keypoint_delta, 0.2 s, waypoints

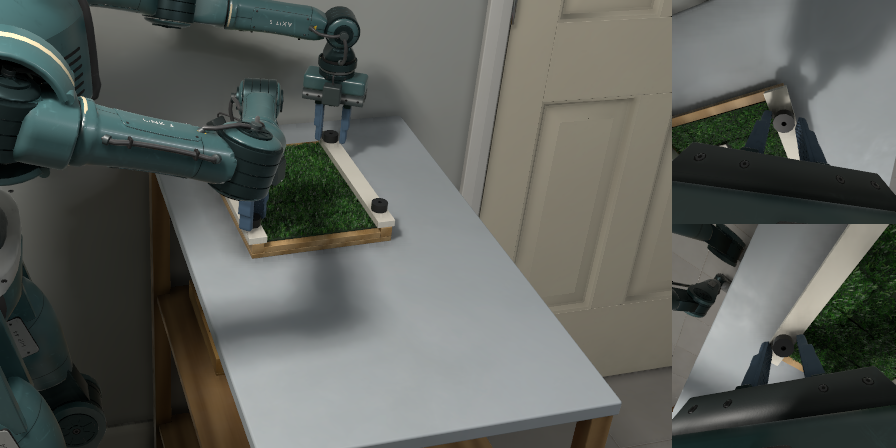R -66 946 1530, -2 100 0, 41 0 91, 36. L 59 947 1837, -1 100 -1, 98 1 -18, 34. Base. Camera 1001, 4 53 85, 100 -7 0

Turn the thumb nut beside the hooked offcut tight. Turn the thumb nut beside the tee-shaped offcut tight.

R500500499527501497473499507 L499500501500500525504500471 B500500500
